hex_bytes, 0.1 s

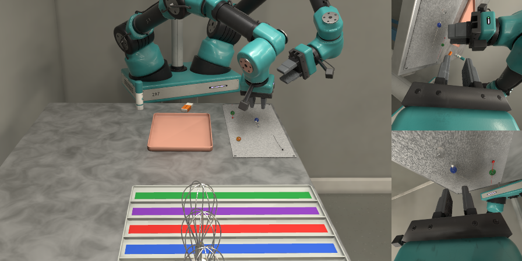R 200 493 1339, 16 86 48, -95 1 31, 24. L 287 423 1398, -80 45 -39, -36 -89 -29, 28. Camera 559, 0 41 91, 100 -1 0

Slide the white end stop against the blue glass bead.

7967FF74F800800800BF8800800800800800800B3B
